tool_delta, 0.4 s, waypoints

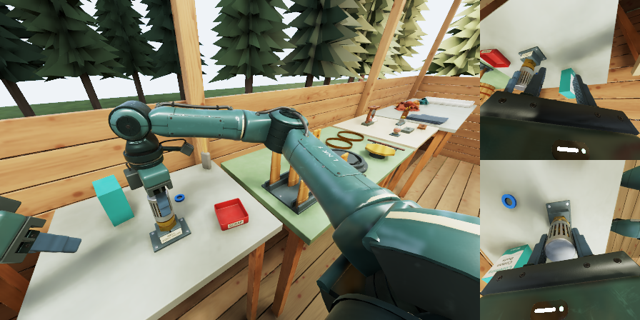R -193 295 297, 0 100 0, 65 0 -76, 45. L -297 243 157, 0 88 48, -100 0 -1, 53. Base. Camera 1205, 0 50 87, 100 0 0

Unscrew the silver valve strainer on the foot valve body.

R499500499500499395491 L500500500 B500500500
